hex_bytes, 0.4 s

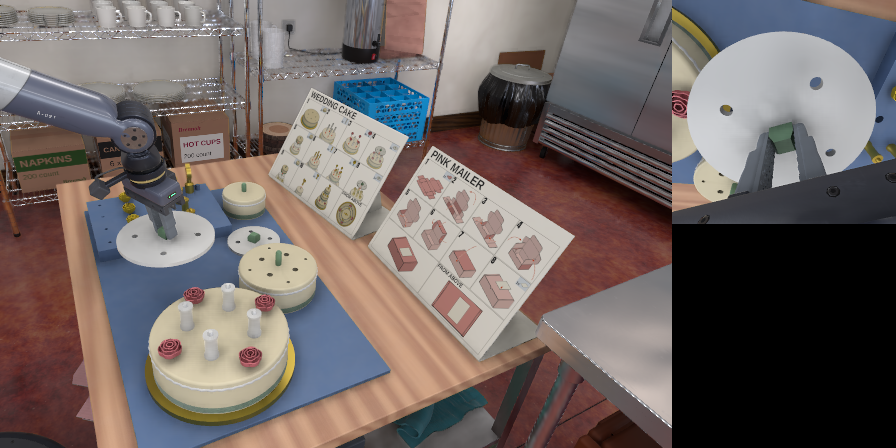R -284 551 808, 10 98 15, -82 0 57, 22. Base. Camera 1502, 5 53 84, 100 -9 0

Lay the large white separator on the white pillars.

84F5074D783A810920FFF800800800
